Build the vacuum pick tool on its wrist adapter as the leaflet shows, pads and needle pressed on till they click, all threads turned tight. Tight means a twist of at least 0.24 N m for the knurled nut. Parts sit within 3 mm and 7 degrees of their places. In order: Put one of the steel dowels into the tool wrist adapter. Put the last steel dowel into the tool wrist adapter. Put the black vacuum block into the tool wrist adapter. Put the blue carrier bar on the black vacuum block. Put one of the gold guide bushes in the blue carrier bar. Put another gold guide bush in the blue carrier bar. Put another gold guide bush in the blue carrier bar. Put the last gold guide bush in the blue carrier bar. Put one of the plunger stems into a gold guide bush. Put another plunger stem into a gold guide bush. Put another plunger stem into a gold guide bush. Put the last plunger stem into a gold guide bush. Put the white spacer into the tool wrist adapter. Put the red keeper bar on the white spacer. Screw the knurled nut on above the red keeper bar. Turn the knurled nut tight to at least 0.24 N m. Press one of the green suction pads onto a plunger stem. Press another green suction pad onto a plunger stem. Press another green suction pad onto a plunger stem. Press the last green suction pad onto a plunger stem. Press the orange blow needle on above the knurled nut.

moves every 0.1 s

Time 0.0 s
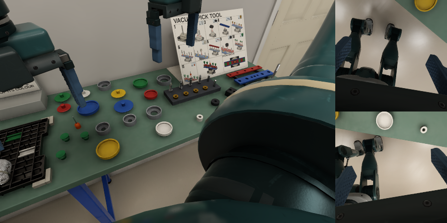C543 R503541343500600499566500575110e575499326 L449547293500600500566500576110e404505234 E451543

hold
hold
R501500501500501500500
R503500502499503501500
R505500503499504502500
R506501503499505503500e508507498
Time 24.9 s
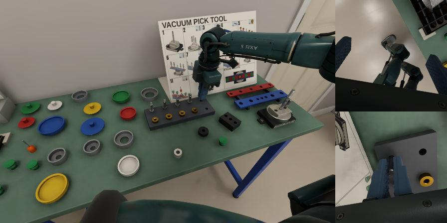C545 R531603370500600500532500405009e586536320 L367561244500600500546500589110e376536176 E482545

R502482499
R512480496
R525481492
R539486488
R547491485
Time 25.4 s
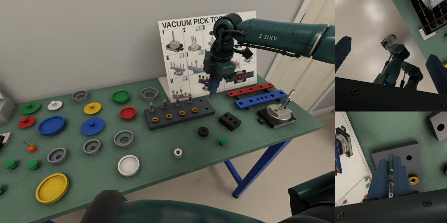C545 R539594368500600500532500405009e596533314 L367561244500600500546500589110e376536176 E482545

R551495484
R551496483
R550496483
R551496484499500499500
R551497484
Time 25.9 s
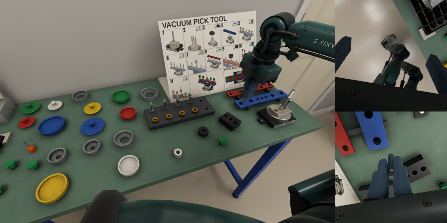C545 R570591358500600500532500405009e614535297 L367561244500600500546500589110e376536176 E482545

R550497484
R546498485
R539500487
R526503492
R514505496500500499500
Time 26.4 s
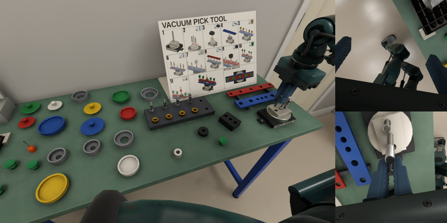C545 R592590351500600499532499405009e622538282 L367561244500600500546500589110e376536176 E482545

R506504498
hold
hold
hold
R500501501
R500503501
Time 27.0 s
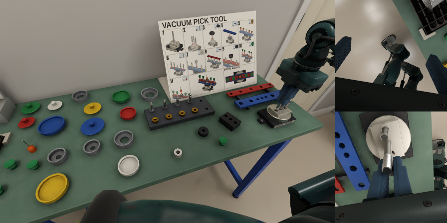C545 R593592351501600499532499405009e623538281 L367561244500600500546500589110e376536176 E482545

R499505500501499500500
R499505500
R500505500500500500500
R500505500
R500504500
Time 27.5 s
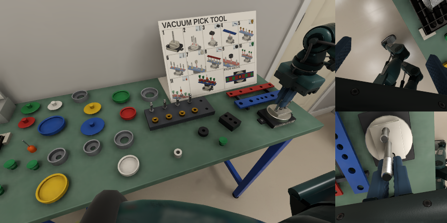C545 R593594350501600500532499405009e623538281 L367561244500600500546500589110e376536176 E482545

R500504500
R500505500
R500505500
R500504500
R500504500
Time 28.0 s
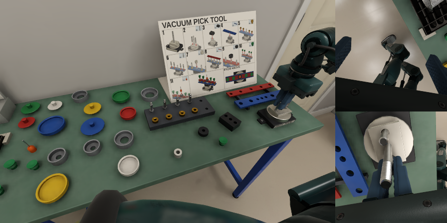C545 R593597350501600500532499405009e623538281 L367561244500600500546500589110e376536176 E482545

R500503500
hold
hold
R500501500500500500540
R500501500500500500540
R500501500500500500540
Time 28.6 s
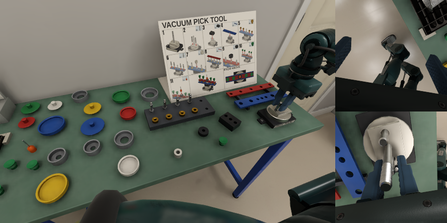C545 R593598350501600500532499405024e623538281 L367561244500600500546500589110e376536176 E482545

R500500500500500500539
hold
hold
hold
hold
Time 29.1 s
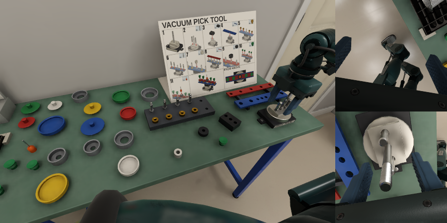C545 R593597350501600500532499405058e623538281 L367561244500600500546500589110e376536176 E482545

R500498501
R500494500
R500488500
R500482500
R496482499500503500500
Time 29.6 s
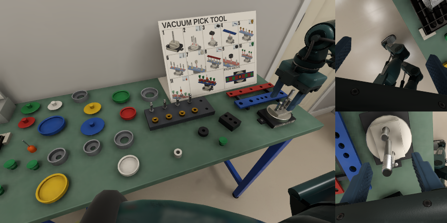C545 R593591351501600500532500405058e623538281 L367561244500600500546500589110e376536176 E482545

R489487498500509500500
R484494498500515500500
R481499498500518500500
R480503497500518500500
R480504497500518500500
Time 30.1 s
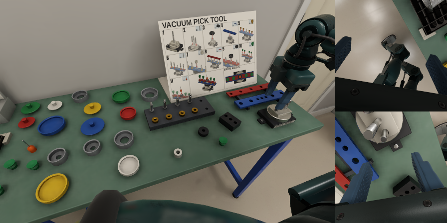C545 R584590349501600500502500400058e622537284 L367561244500600500546500589110e376536176 E482545

R480504497500519500500e495496508
R479505498500519500500e495496508
R479505498500519501500e495498508
R479505497500519501500e494499509
R480504497500518500500e495499508
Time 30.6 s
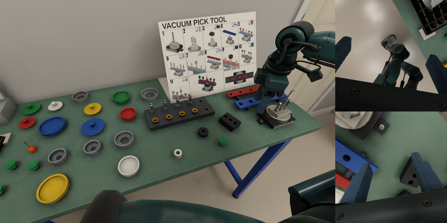C545 R572593348501600499467500406058e619537288 L367561244500600500546500589110e376536175 E482545

R480504497500518500500e495498508
R480505497500519500500
R479505497500519501500
R479505497500518501500
R480505498500518500500
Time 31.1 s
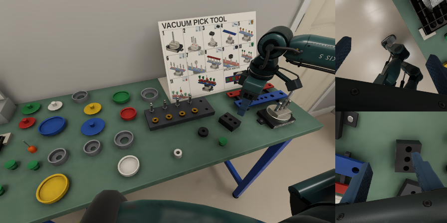C545 R562595346501600500439500421058e616536294 L367561244500600500546500589110e376536176 E482545

R481506498500518500500
R482507497500516500500
R486507498500513500500
R491508499500508500500
R496506499500504501500
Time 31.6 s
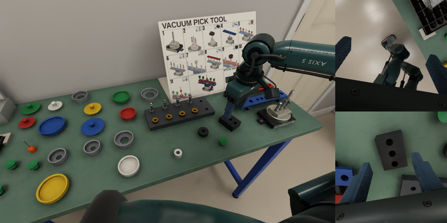C545 R553599345501600500420500440058e612536299 L367561244500600500546500589110e376536175 E482545

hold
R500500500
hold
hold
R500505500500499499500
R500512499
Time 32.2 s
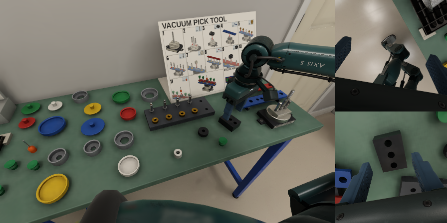C545 R553600345501600500420500440058e612537299 L367561244500600500546500589110e376536176 E482545

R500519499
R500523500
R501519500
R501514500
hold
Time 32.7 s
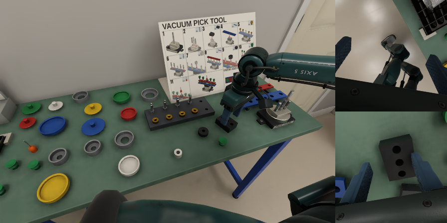C545 R553607346499600500420499440058e612539300 L367561244500600501546500589110e376536176 E482545

hold
R502508499
R502503499
R500497498500500497500
R497492496500499497500
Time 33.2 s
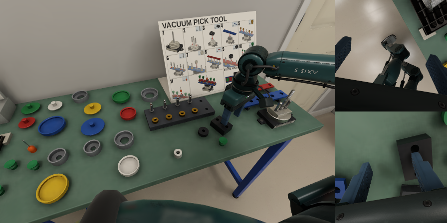C545 R553606344501600498420499440058e611538300 L367561244500600500546500589110e376536175 E482545

R494490496501499498500
R494493497
R497497498
hold
hold
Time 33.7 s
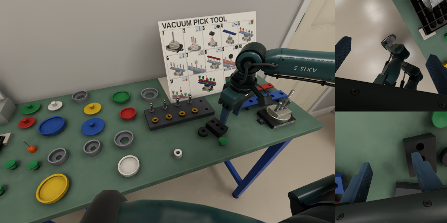C545 R551604343502600499420501439058e611538301 L367561244500600500546500589110e376536176 E482545

R496500497500500500494e498496501
R492500493
R486499488500500501500
R482500484
R484500487500500501500
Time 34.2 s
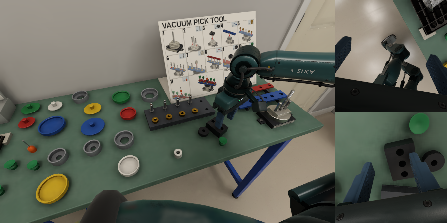C545 R544603337501600499420501439052e610537302 L367561244500600500546500589110e376536176 E482545

R489500491
hold
R499500499
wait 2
R500503500
R500507500499500501500
